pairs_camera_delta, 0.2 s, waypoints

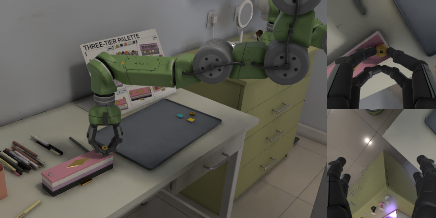R 410 -163 1507, -7 90 44, -100 -5 -4, 126, tips 18 -74 147, 18 74 147, -18 74 147, -18 -74 147. L -176 121 1144, -5 92 38, 98 -3 19, 16, tips 19 16 146, 18 -16 146, -18 -5 142, -18 6 142. Base. Camera 695, 6 -90 -44

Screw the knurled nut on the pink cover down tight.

R: position x=+0 y=+0 z=+0 | L: position x=-9 y=-1 z=+1 rotation rx=-1.8 ry=+26.7 rz=+13.1 grip=-15 thumb thumb_x=+0 thumb_y=-14 thumb_z=-6 index index_x=+0 index_y=+20 index_z=-8 middle middle_x=+0 middle_y=+8 middle_z=-4 ring ring_x=+0 ring_y=-8 ring_z=-3 | base forward=+0 left=+0 turn_left=+0.0
